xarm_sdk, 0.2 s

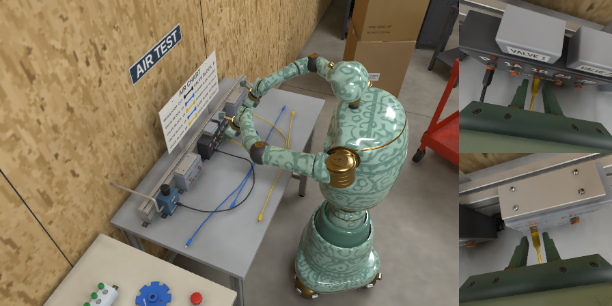R 629 -281 64, 50 -4 -86, -8 -100 0, 29. L 646 -53 65, 54 -5 -84, -8 -100 0, 29. Base. Camera 75 1181 1358, 28 -63 -72, -93 -35 -6
right.set_servo_cartesian([629.1, -281.4, 63.6, -180.0, -30.3, -4.5])
right.set_gripper_position(225)
left.set_servo_cartesian([645.7, -52.7, 64.6, 179.7, -32.8, -4.3])
left.set_gripper_position(227)
base.move(0.0, 0.0, 0.0)

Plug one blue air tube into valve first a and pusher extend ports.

right.set_servo_cartesian([629.3, -282.0, 64.1, -180.0, -30.3, -4.6])
left.set_servo_cartesian([645.8, -52.4, 64.6, 179.8, -32.8, -4.2])
base.move(0.2, 0.0, 0.0)
